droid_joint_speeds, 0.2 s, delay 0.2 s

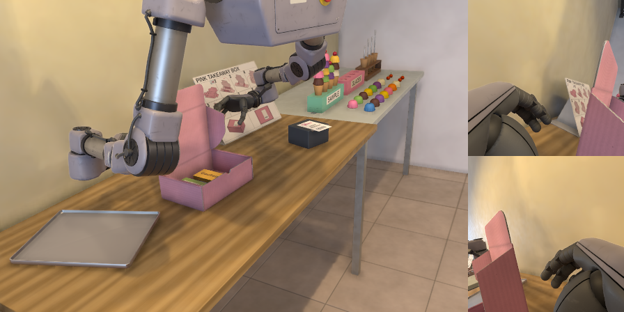R joints 25 24 50 101 -97 -51, 452 -243 949, -39 78 -49, 70 60 39, 68, tips 15 5 125, 24 88 125, 5 88 125, -14 88 122, -36 87 110. L joints -2 16 90 98 -64 -36, 425 130 943, -11 -87 -48, -86 32 -39, 67, tips 15 -6 124, 24 -88 125, 5 -88 126, -11 -40 66, -27 -38 59. Torso joints 597. Base. Camera -645 733 1387, 69 -62 -37, -69 -73 -6

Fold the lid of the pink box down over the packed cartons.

[-0.32, -0.17, 0.76, -0.10, 0.24, 0.40, 0.38, 0.000, -0.005, 0.000, 0.000, 0.000, 0.000, 0.000, -0.006, 0.000, 0.000, 0.000, 0.000, 0.000, 0.000, 0.000, -0.03, 0.00, 0.06, -0.01, 0.02, 0.02, 0.36, 0.000, 0.024, 0.000, 0.000, -0.005, 0.000, 0.000, -0.007, 0.003, 0.001, 0.001, 0.007, 0.002, 0.001, 0.007, 0.000, 0.000, 0.000, 0.00]
